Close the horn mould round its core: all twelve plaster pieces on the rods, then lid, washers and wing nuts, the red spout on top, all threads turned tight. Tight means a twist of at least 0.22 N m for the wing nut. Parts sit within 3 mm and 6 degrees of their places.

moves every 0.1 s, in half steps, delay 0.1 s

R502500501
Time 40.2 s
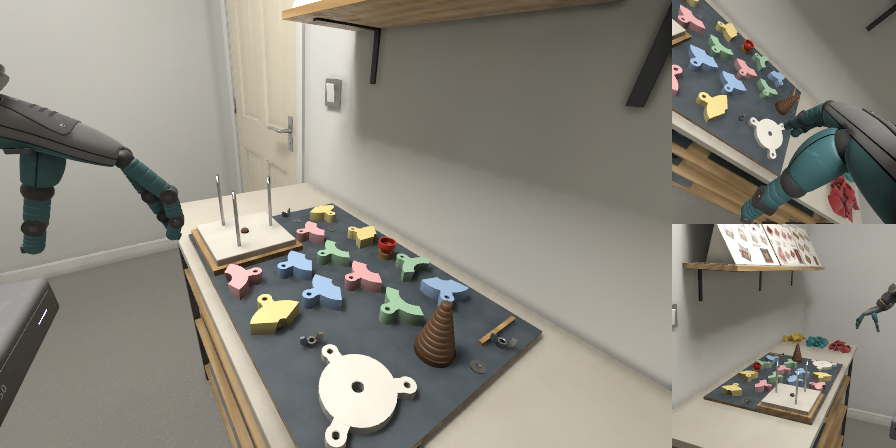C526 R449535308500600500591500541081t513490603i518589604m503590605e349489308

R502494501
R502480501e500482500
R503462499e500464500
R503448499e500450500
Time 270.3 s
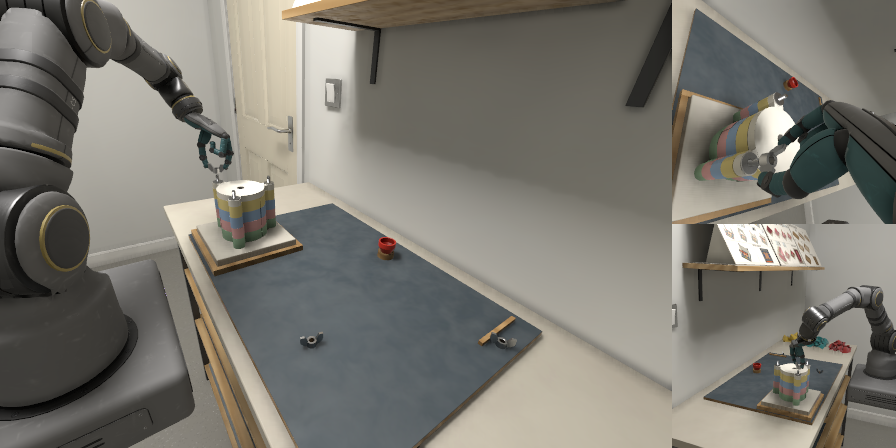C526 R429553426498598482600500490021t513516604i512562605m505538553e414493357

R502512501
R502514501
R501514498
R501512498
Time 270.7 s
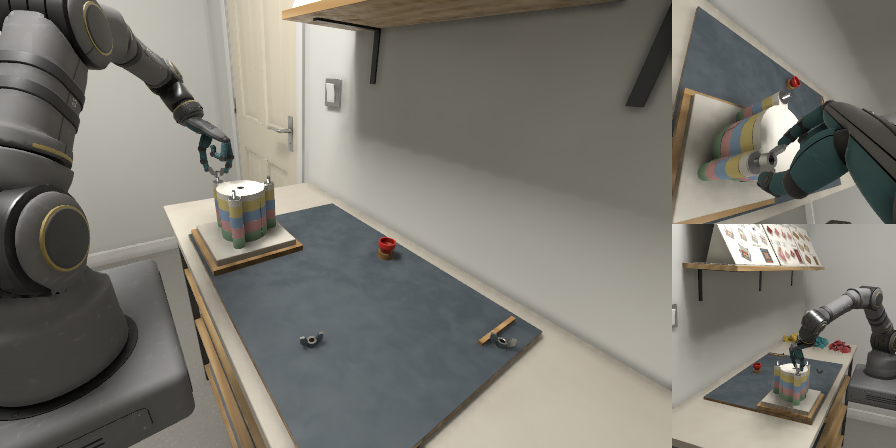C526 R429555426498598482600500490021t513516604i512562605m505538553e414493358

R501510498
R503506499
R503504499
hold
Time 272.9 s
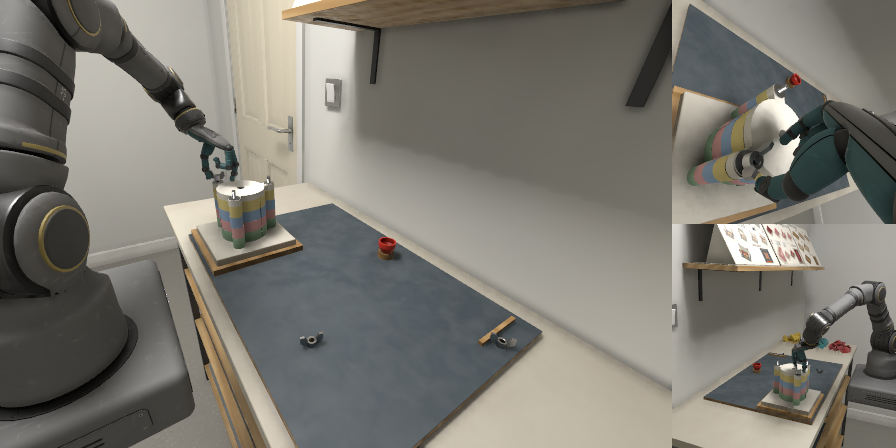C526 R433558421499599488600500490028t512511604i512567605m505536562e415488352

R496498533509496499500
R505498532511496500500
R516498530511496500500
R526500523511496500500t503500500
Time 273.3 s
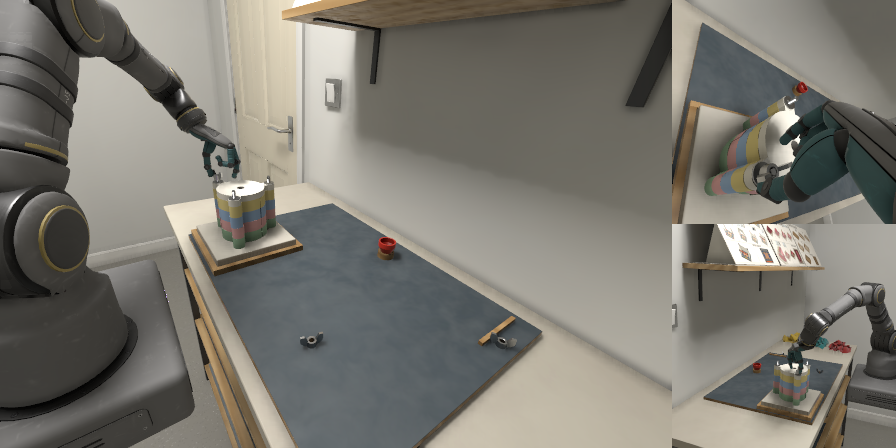C526 R432558427500600494600500493028t510511604i512567605m505536562e415490354

R534500513509496499500t504501501
R536500501506496500500
R536500490504496500500t504504501
R532498482
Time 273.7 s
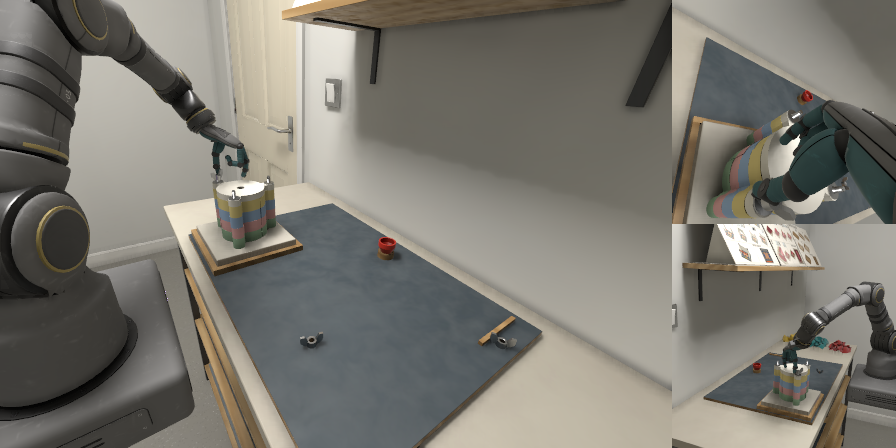C526 R437559430500600499600500496032t513507605i512567605m505536562e416489353

R525500473500496500500t501506500
R512500468500496500500t499506499
R501500464500496500500t498506499
R489498468500496500500t497504499
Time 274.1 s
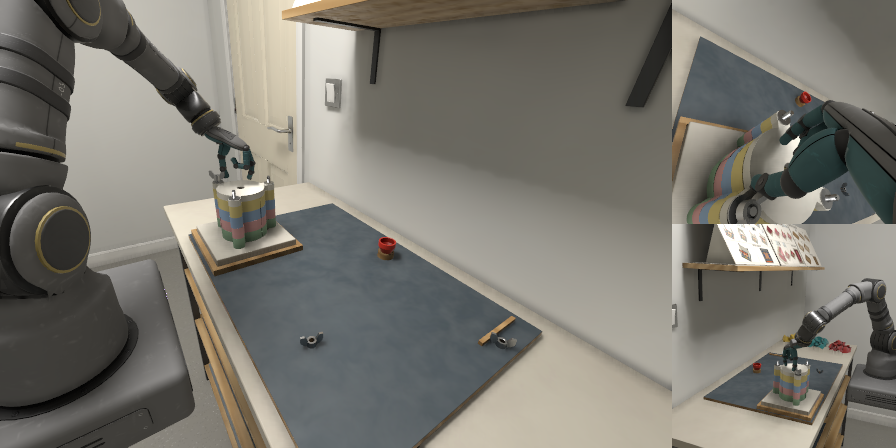C526 R441559425500600500600500498028t517512605i512567605m505536562e417486349

R478498474t495502500
R470500484500496500500t495500500
R466500494500496500500t495498500
R467500507500494500500t496495500
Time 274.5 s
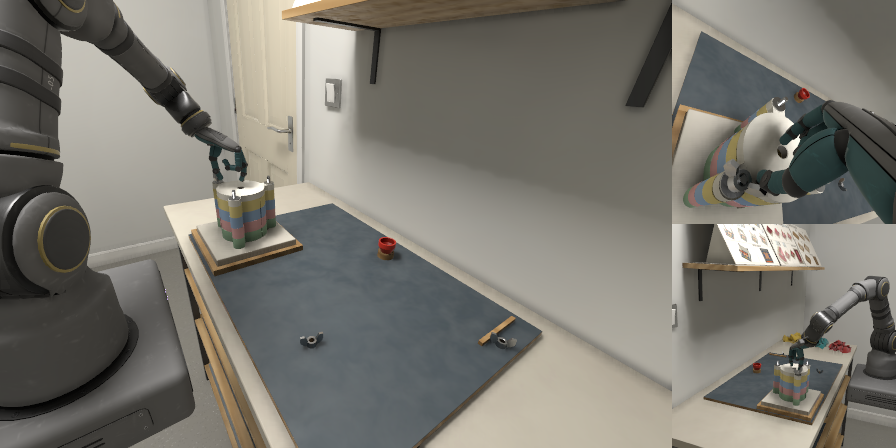C526 R437559421500600500600500500022t514517604i512567605m505536562e417484345

R472500517t497494500
R481500527500496500500t498493500
R490500532500496500500t500493500
R502500535500496500500t502494500
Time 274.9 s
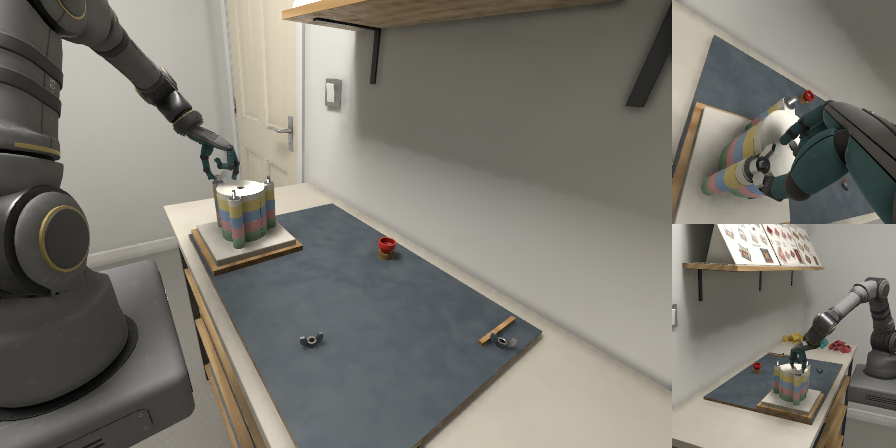C526 R432559425500600500600500503026t509513604i512567605m505536562e415485347

R513500533500496500500t504495501
R524500526500496500500t505498501
R534498517502496501500t506500501
R536498505502496501500t506503500
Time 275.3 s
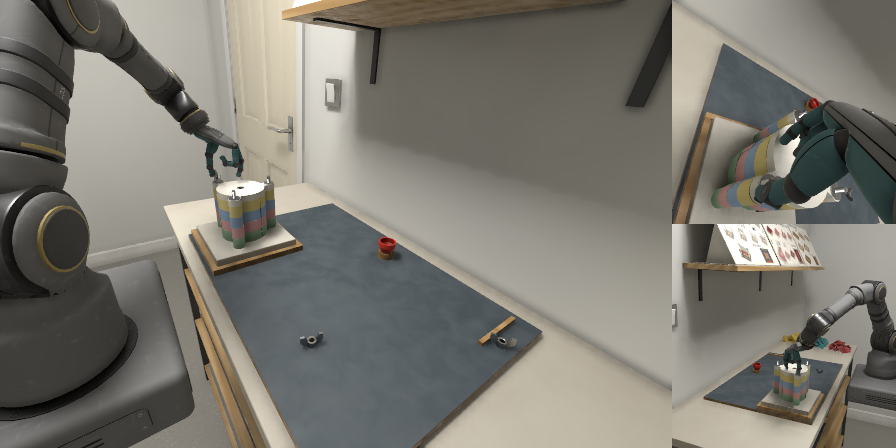C526 R434559430500600499600500506034t510505604i512567605m505536562e415488351

R536498495t505505500
R532500484500496500500t503507500
R525500473t501508500
R517500468500496500500t499508500
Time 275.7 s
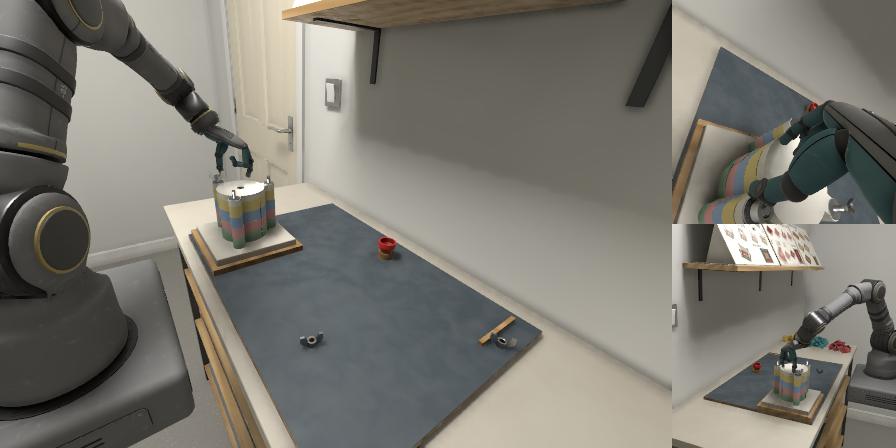C526 R440559429500600500600500509033t516506604i512567605m505536562e417487350

R505500465500496500500t498508500
R493500467t496506500
R481500471500496500500
R473500481500496500500t494500500
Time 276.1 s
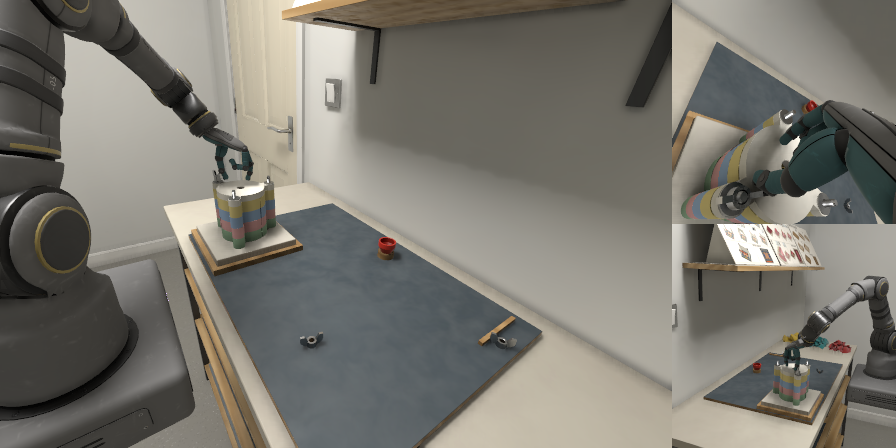C526 R440559424500600500599500510024t517516605i512567605m505536562e418484345

R466500494500494500500t495498500
R466500504t495496500
R468500516500496500500t497494500
R477500526500496500500t498493500
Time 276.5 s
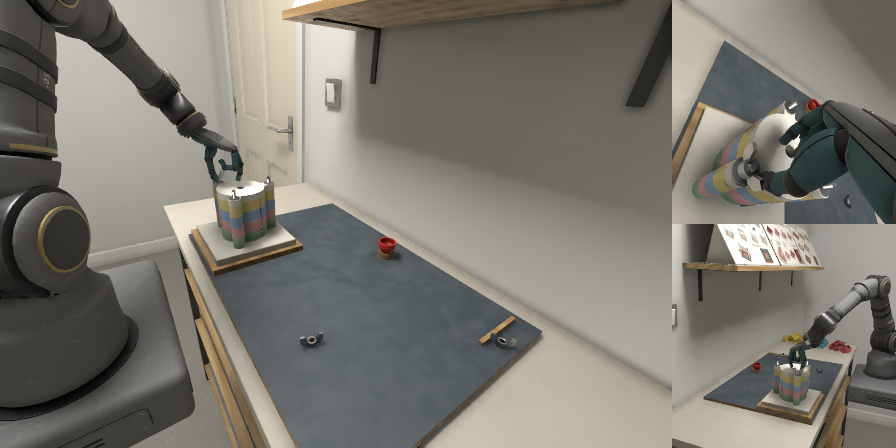C526 R435559422500600500599500513022t512517604i512567605m505536562e417483343

R486500531500496500500t501493500
R501500532500496500500t502494500
R513498528500496500500t504495500
R519498522t505497500
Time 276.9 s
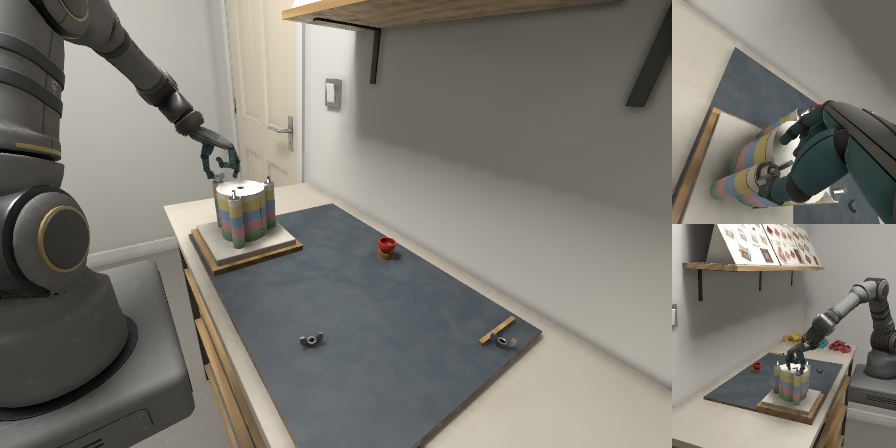C526 R432559428500600500599500516030t508510604i512567605m505536562e416485347

R515498512t506499500
Rt506502500
Rt505504501
Rt504506501
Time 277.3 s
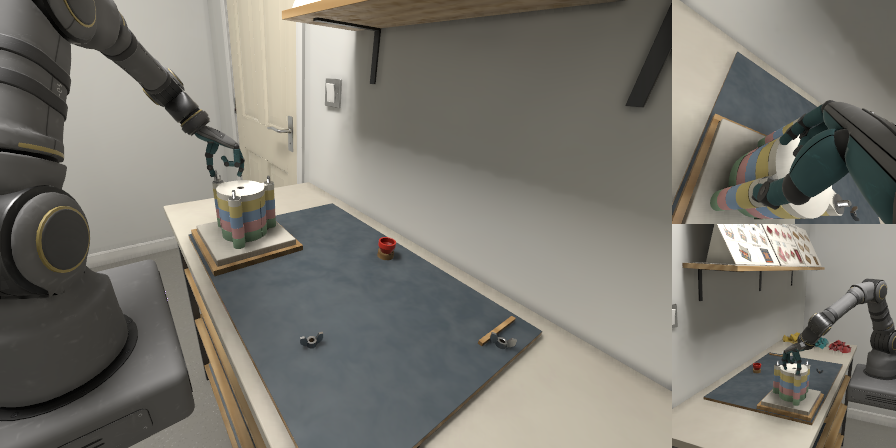C526 R434559430500600500599500517034t512505604i512567605m505536562e416487349

Rt504506501
Rt503507500
hold
R506500500t502506500
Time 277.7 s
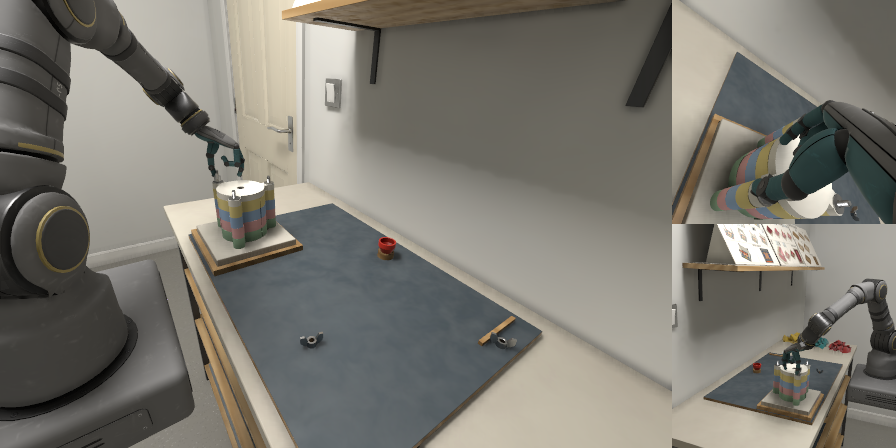C526 R434559430500600500599500517031t514508605i512567605m505536562e416486349

R515500506500498500500t501506500
R526500510500496500500
R533500504
R535500492500496500500
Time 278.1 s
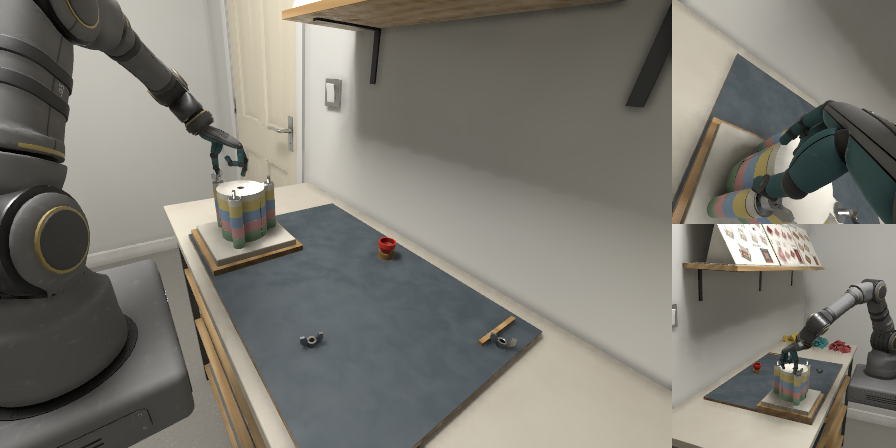C526 R436559432501600500598500518028t515511605i512567605m505536562e417487350

R529498479500496500500t498504499
R521498472501496503500
R508498467499496502500t496502499
R498500465500496500500t496501500
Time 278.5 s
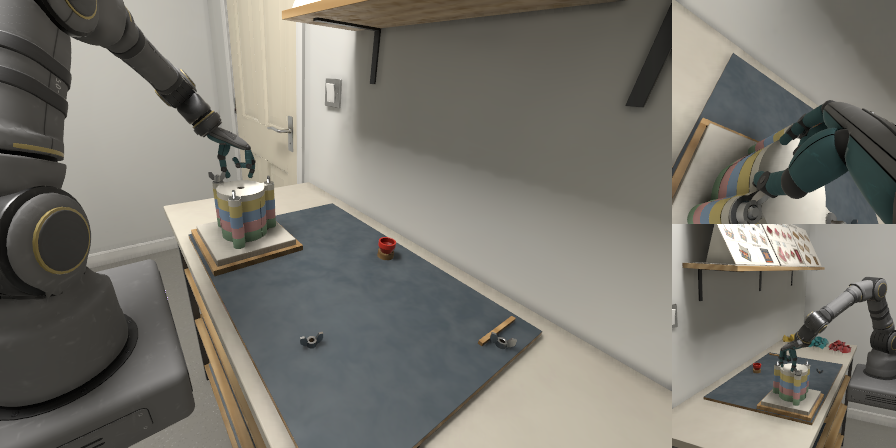C526 R441559428500600500598500520025t516514604i512567605m505536562e418485347

R486500469500496500500t495499500
R477500476500496500500
R469500486500494500500t495497500
R467500496t496495500
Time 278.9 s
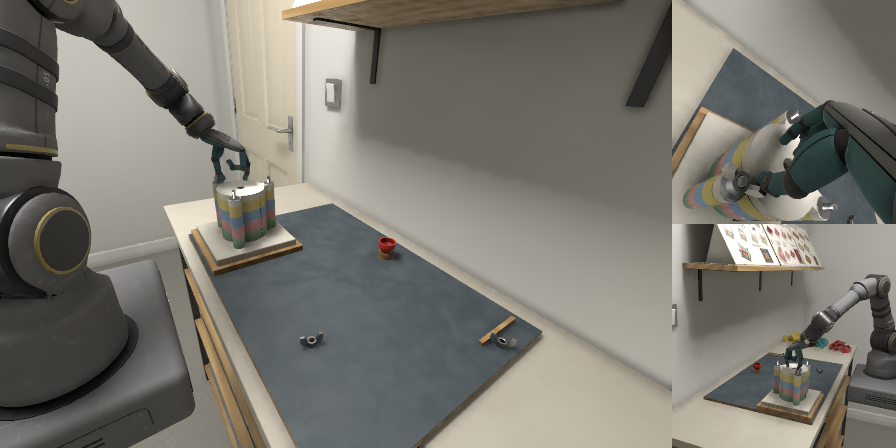C526 R439559424500600500597500522023t513516604i512567605m505536562e418482342

R469500509500496500500
R471500519500496500500t499494500
R481500527500496500500t501494500
R492500531500496500500t503494501
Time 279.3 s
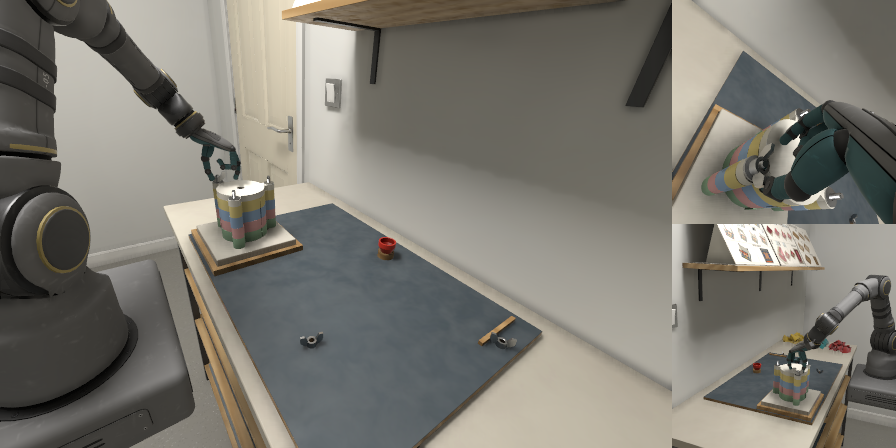C526 R433559425500600500597500525026t509514604i512567605m505536562e417483343

R504500534500496500500t504495501
R513498533500496500500t505497501
R525498524502496501500t506500500
R532500517502496501500t506503500
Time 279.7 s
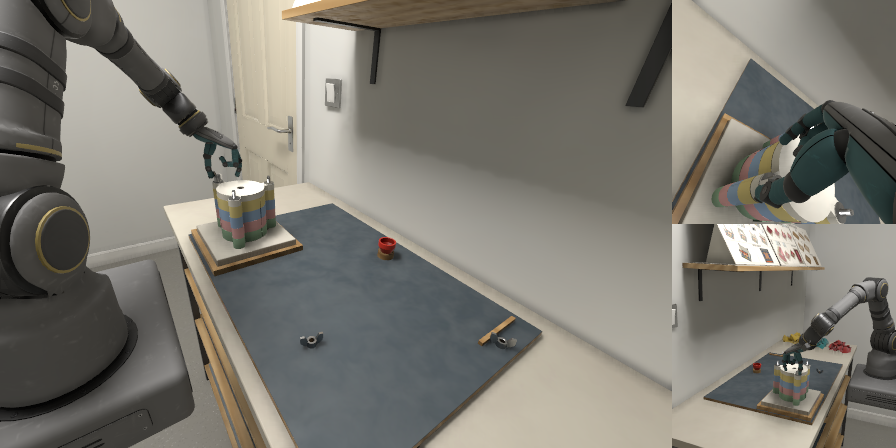C526 R433559431500600499596500528034t510506605i512567605m505536562e417485347

R537500503502496501500t505505500
R537498493500496500500t504507500
R532498482t502508500
R525500473500496500500t500508500
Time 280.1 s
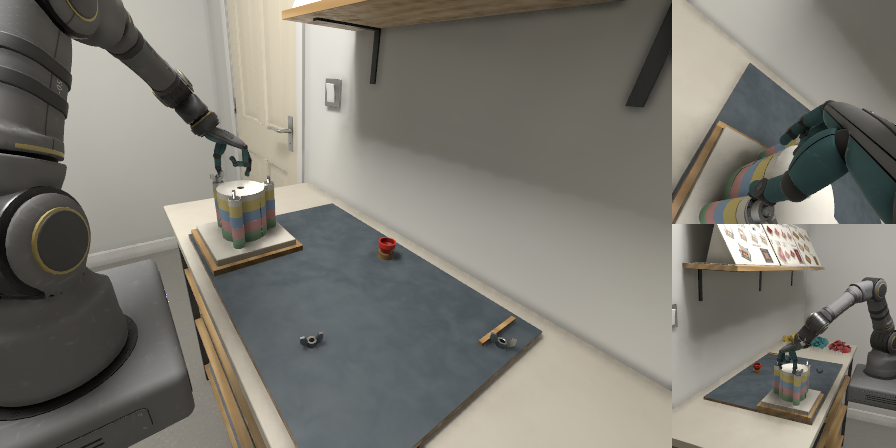C526 R438559432500600500595500531034t515506604i512567605m505536562e418485348

R514500469500496500500t498507500
R503500465500496500500t496506500
R489500468500496500500t495504500
R478500473t494501500
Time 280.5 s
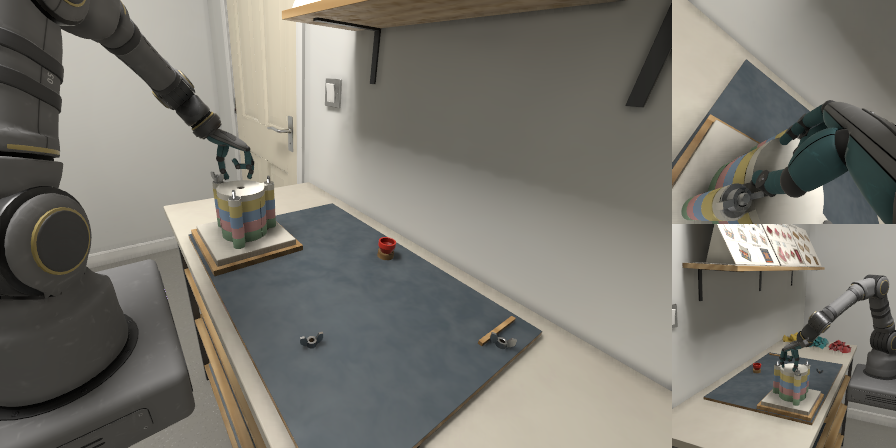C526 R440559427500600500594500533024t517515605i512567605m505536562e419483343

R470500482500496500500t494498500
R468500494500496500500t495496500
R468500505500494500500t496494500
R471500515t498493500
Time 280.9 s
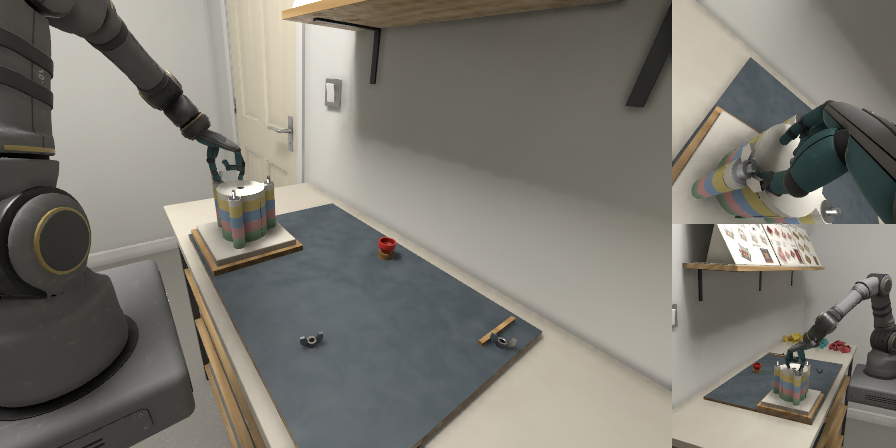C526 R435560424500600500594500535022t511517604i512567605m505536562e418481340

R480500520500496500500t500493500
R489498524t502494500
R497498525500498500500t503495500
R502498522500498500500t505496500
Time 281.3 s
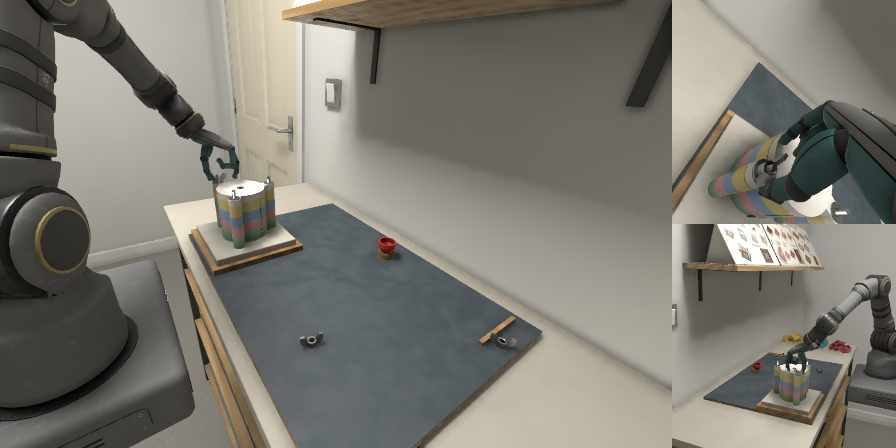C526 R432560428500600500593500537029t508511604i512567605m505536562e417483343

R507500522t506498500
R512500519t507500500
R515498516t508503501
R517498511t508505501
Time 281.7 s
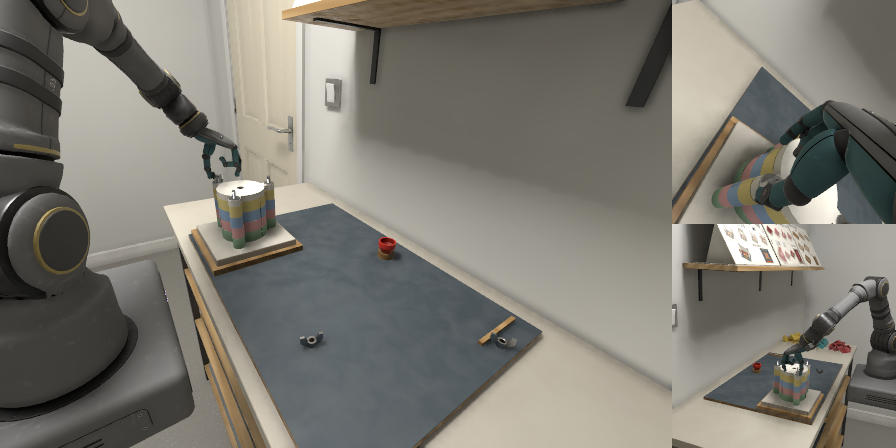C526 R432560431500600500592500538035t508505604i512567605m505536562e417484346

R519498507t509507501
R519498505t509510500
R522498504t508513500
R523500502t507515500
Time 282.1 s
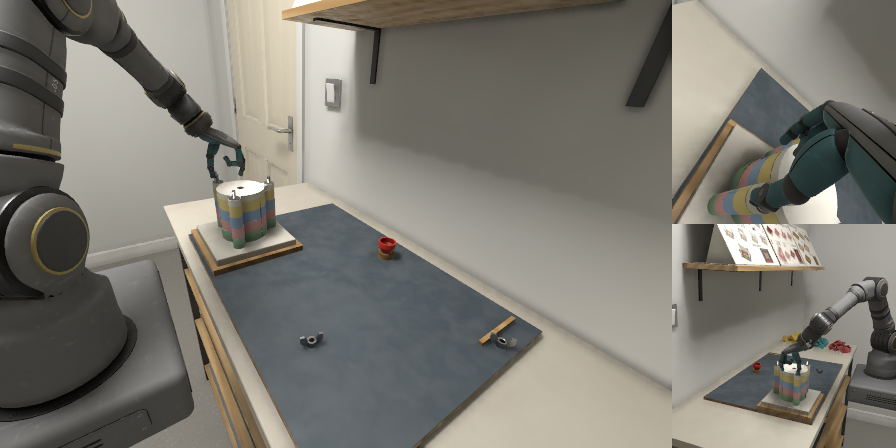C526 R434560432500600500592500539038t512502604i512567605m505536562e418485347

R519500501t506516500
R518498498t505518500
R515498499t504520499
Rt503522499
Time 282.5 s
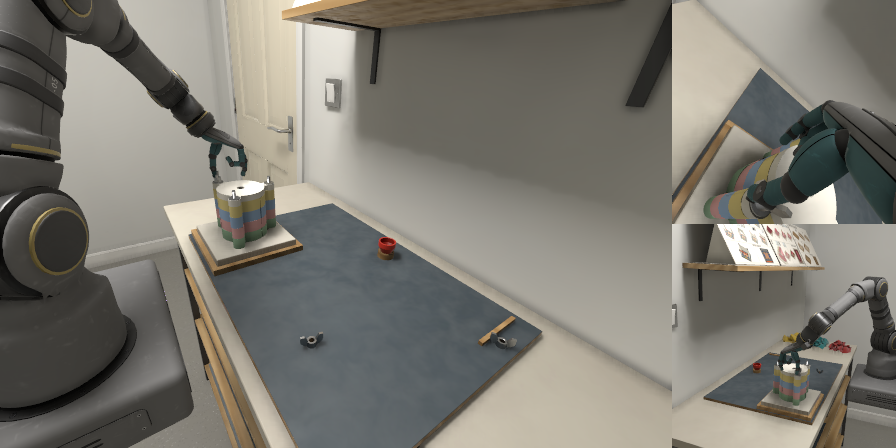C526 R435560432500600500592500539037t515503604i512567605m505536562e418485346

Rt502523498
Rt501524498
Rt501524498
Rt501524497
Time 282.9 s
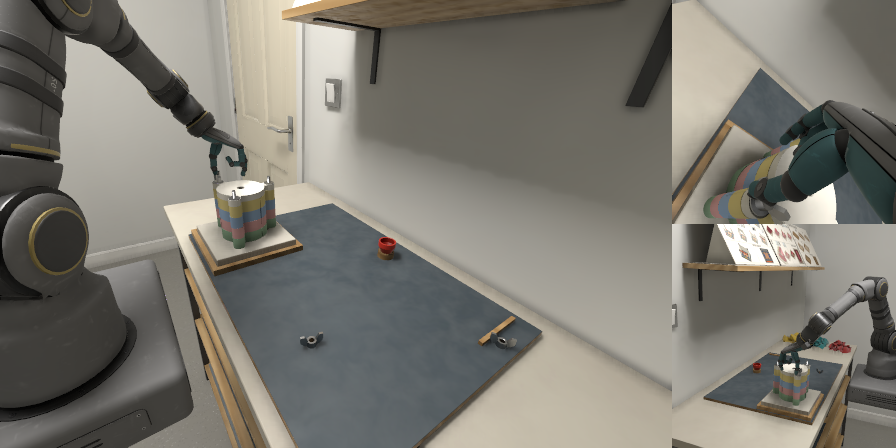C526 R435560432500600500592500539034t515505605i512567605m505536562e418484346

Rt500525497
hold
R510498502t500525496
R499496504t500525496
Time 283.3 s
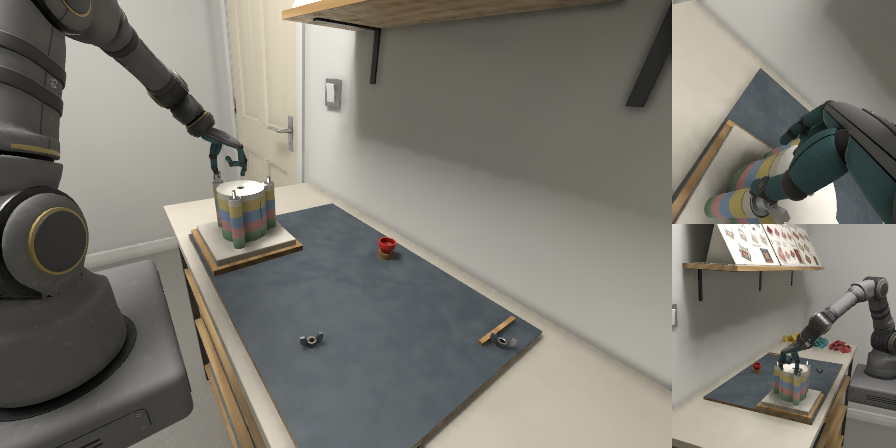C526 R435560432500600500592500539032t515508605i512567605m505536562e418484346

R492484505t500525495
R495464502500500500500
R503456499t499518496
R503468497t498500500
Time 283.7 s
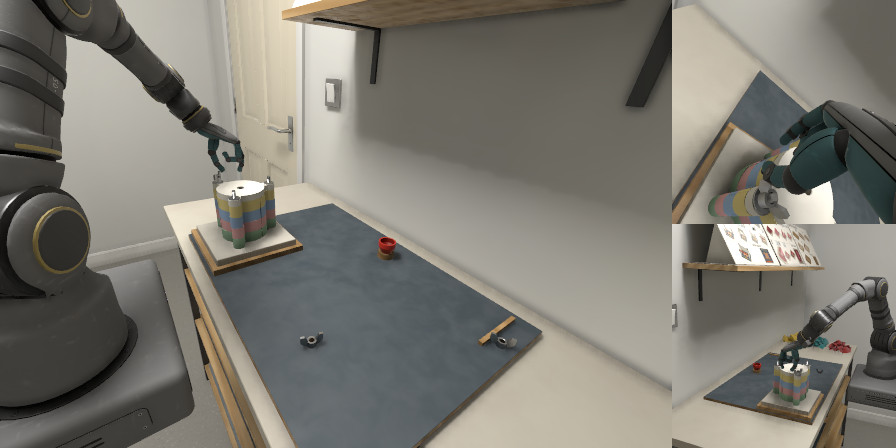C526 R434556433500600500592500538010t515529601i512567605m505536562e418484346

R501488498t498485503
Rt499481503
Rt499485502
Rt500492501
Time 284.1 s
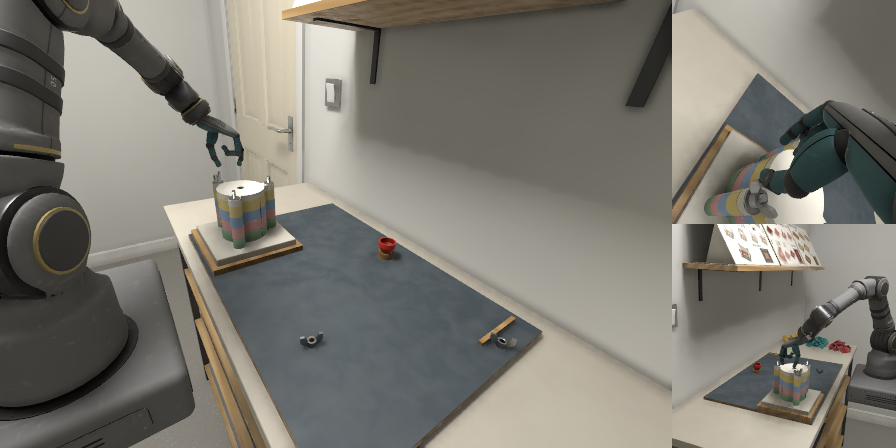C526 R433553433500600500592500538023t513517604i512567605m505536562e418484345

hold
R503494499
R503486497
R514476492500504500500
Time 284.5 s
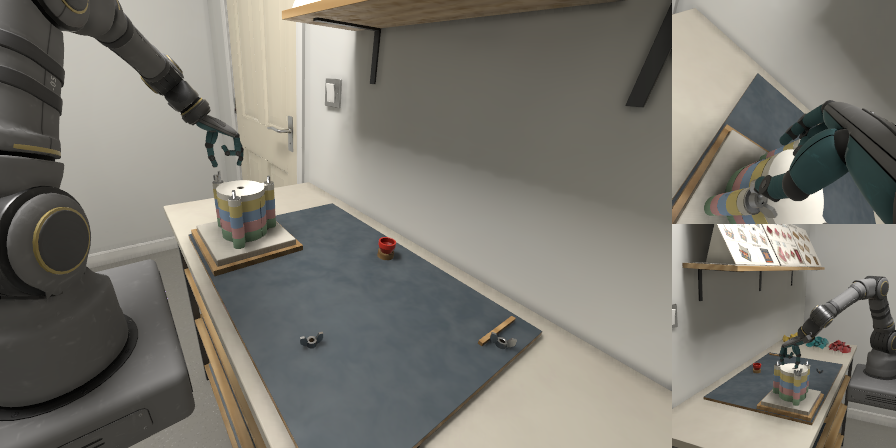C526 R433553433500600500592500538028t513511604i512567605m505536562e418484345

R531468482500508500500
R557468468500516500500
R589476452500524500500
R616490443500530500500
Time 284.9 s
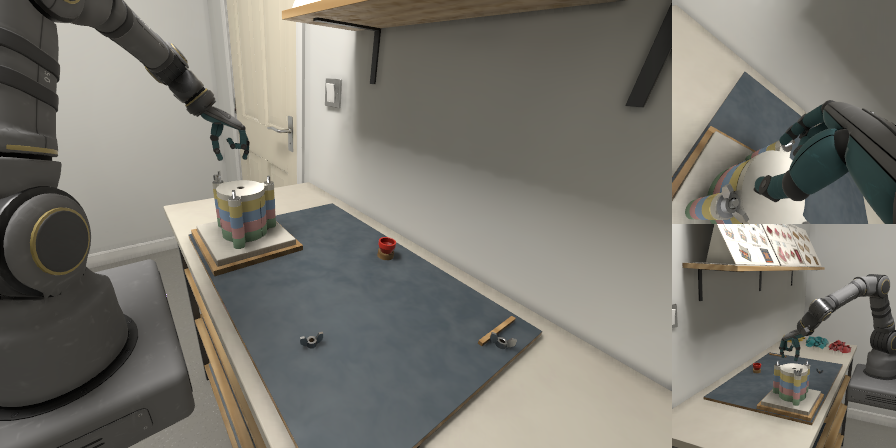C526 R440548429500600500595500532028t513511604i512567605m505536562e419482342

R633502437500534500500
R640512436500534500500
R643518433500534500500
R644520431500532500500
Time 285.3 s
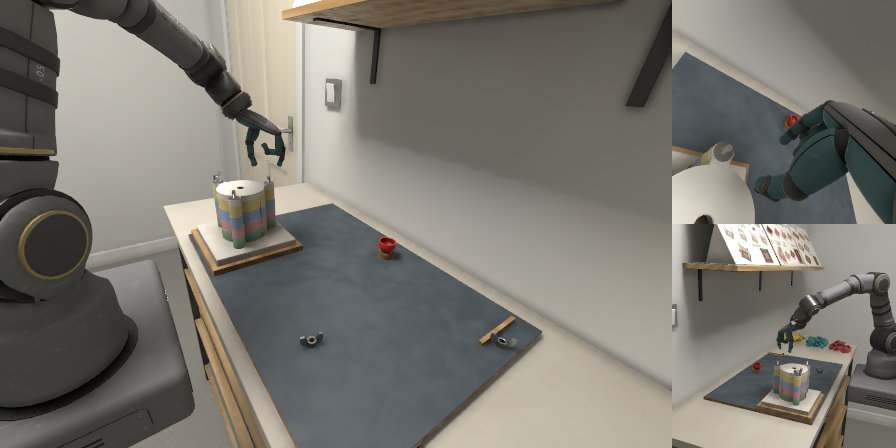C526 R464548417500600500599500512028t513511604i512567605m505536562e423480338

R641524427500528500500
R636526423500526500500
R630530417500524500500
R626532411500522500500
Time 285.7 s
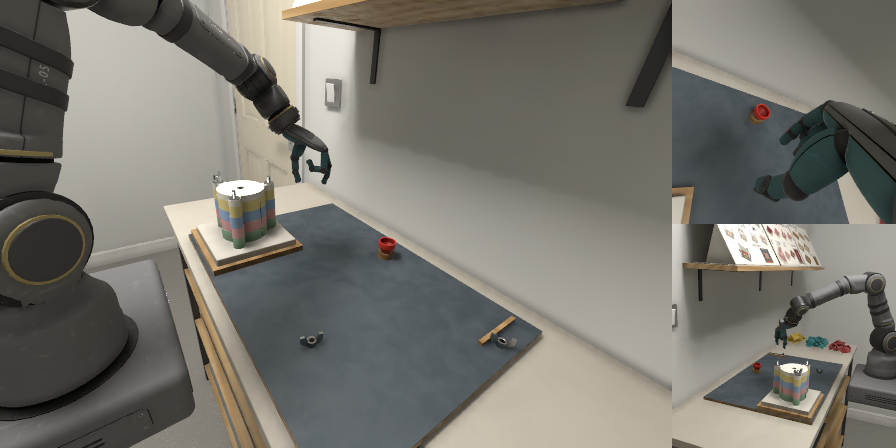C526 R490553404499600500600501493028t513511604i512567605m505536562e428480337

R622534405501520498500
R617536399499520497500
R614540396498520499500
R612542397500518500500
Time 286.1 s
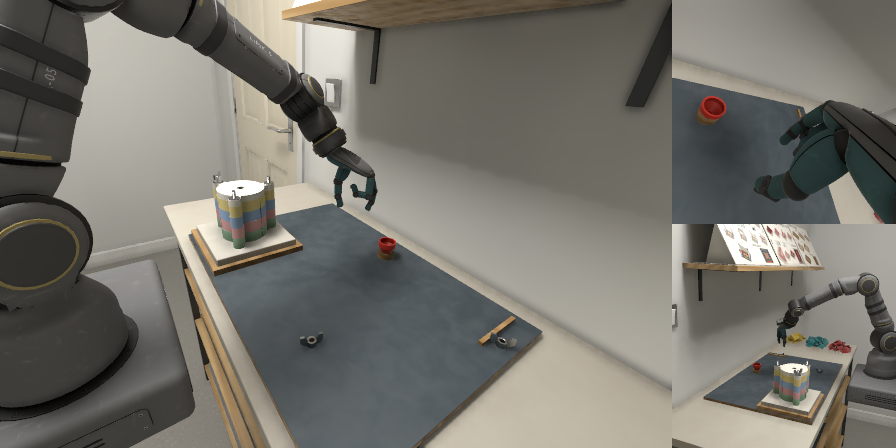C526 R512560386500600500598500480028t513511604i512567605m505536562e434482337

R613546400501516498500
R614548402501514498500
R618550408501512498500
R621550411500512500500
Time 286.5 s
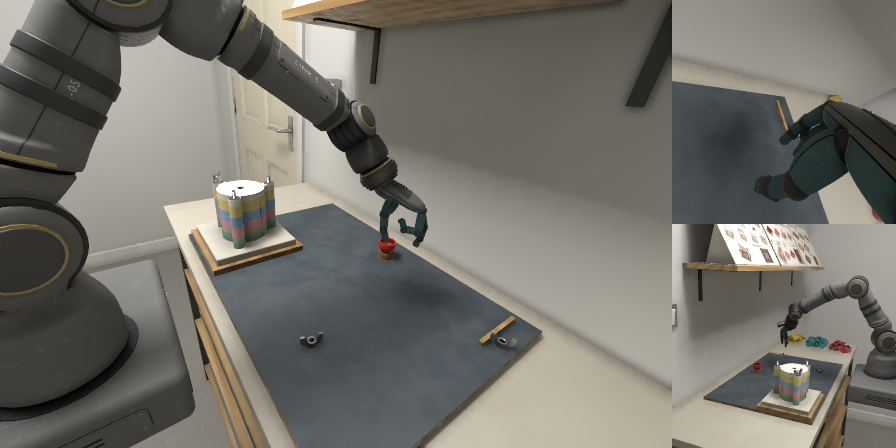C526 R533568368500600500595500470028t513511604i512567605m505536562e444486339

R624552415500510500500
R623552418501508498500
R620554421501506498500
R609554428501504498500
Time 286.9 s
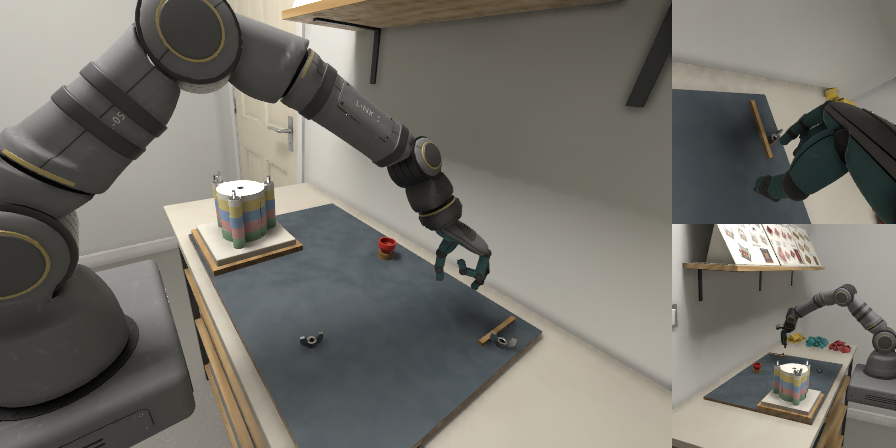C526 R556578352499600500593501464028t513511604i512567605m505536562e460496339

R589552442501504498500
R564544460
R538532480
R518520492
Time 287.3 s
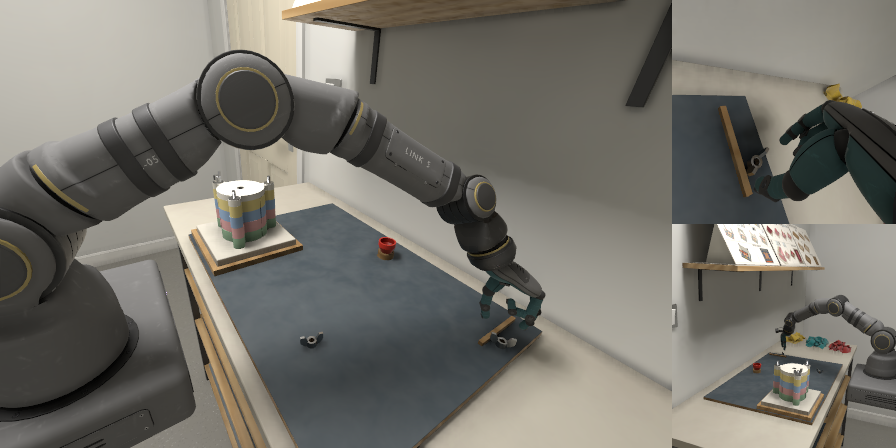C526 R571587341499600500592501462028t513511604i512567605m505536562e474510335

hold
R502502501
hold
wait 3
R497500501
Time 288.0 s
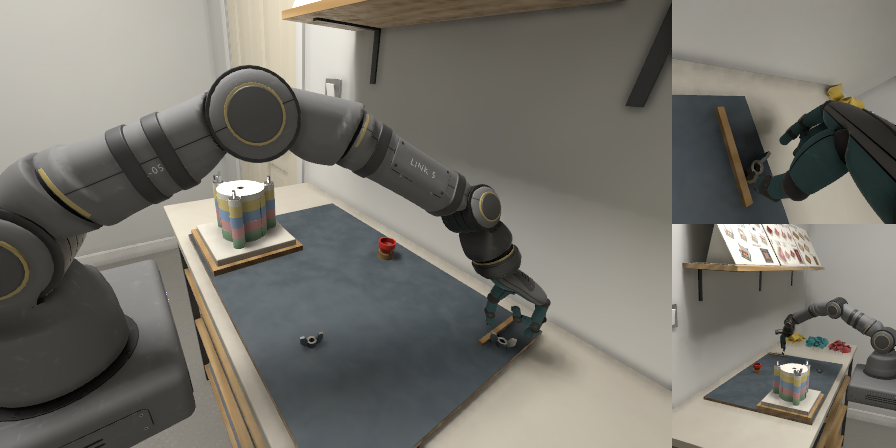C526 R572589341500600500592500462028t513511604i512567605m505536562e476513334

hold
hold
R500498500
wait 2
R500504500
R500512500
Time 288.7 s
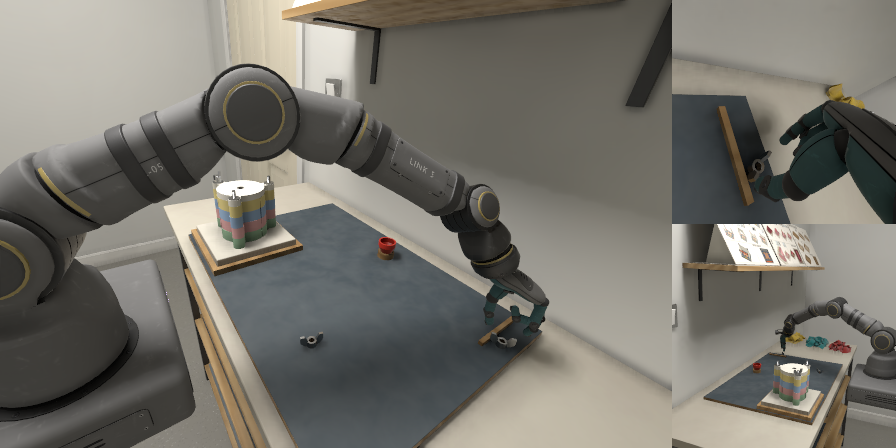C526 R572589341500600500592500462028t513511604i512567605m505536562e475513335

R498520499
R498526499
R498524499
R500520500
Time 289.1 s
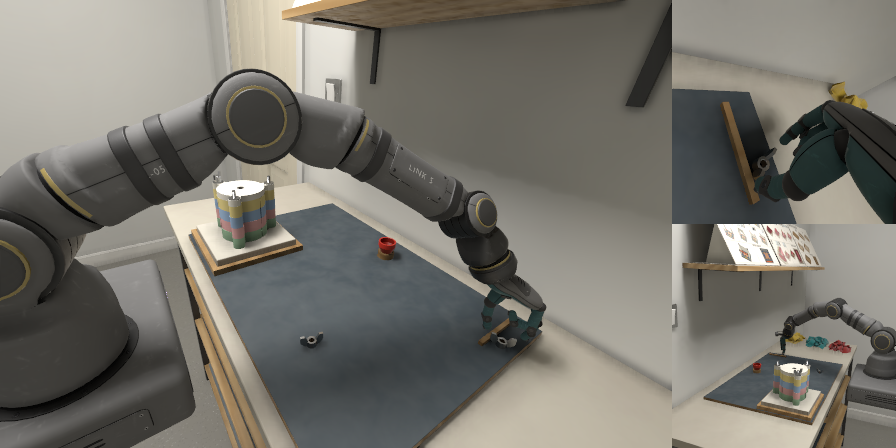C526 R572592341500600500592500462028t513511604i512567605m505536562e476514335

hold
hold
hold
R499504497t500504500i500497500
R499506497t500506500i500495500
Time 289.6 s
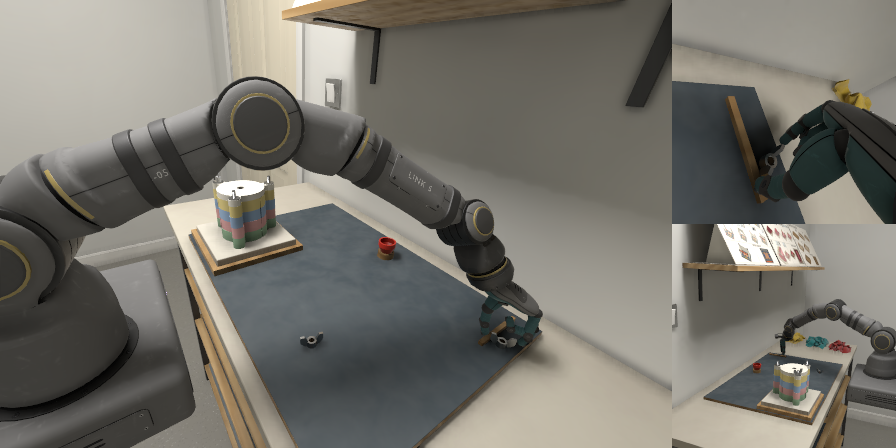C526 R572595341500600500592500462028t513511604i512567605m505536562e476516335

Rt500506500
Rt500505500i500495500
Rt500501500i500498500
Rt500505499i501494499m500500499
Rt500509498i501490498m500500497
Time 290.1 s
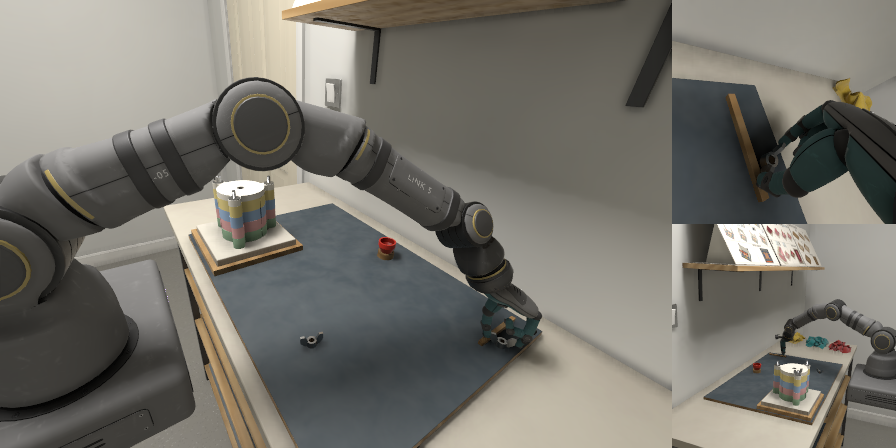C526 R572596341500600500592500462022t513516605i512564605m505536562e476516336

Rt501511498i502489498
Rt501511498i501489498m500500497
R500498500m500500497
R500488500
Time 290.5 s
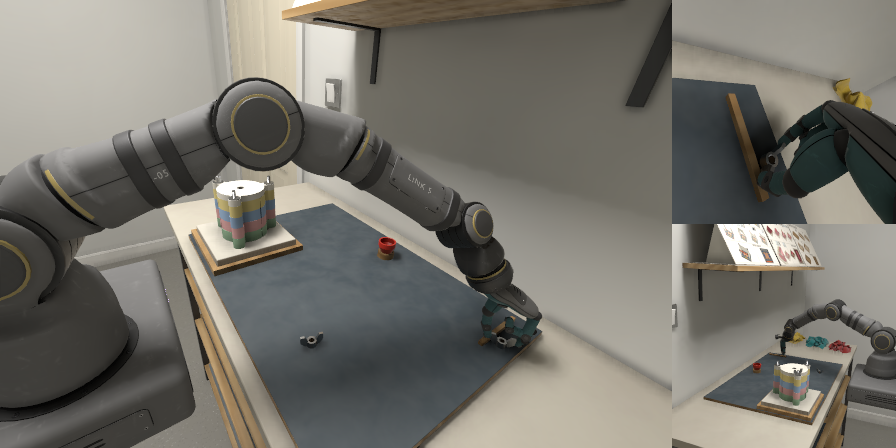C526 R572596341500600500592500462020t513517604i513562605m505536559e476516336

R497474503m500500497
R488446508500498500500
R477420517
R464392527500496500500m500500498
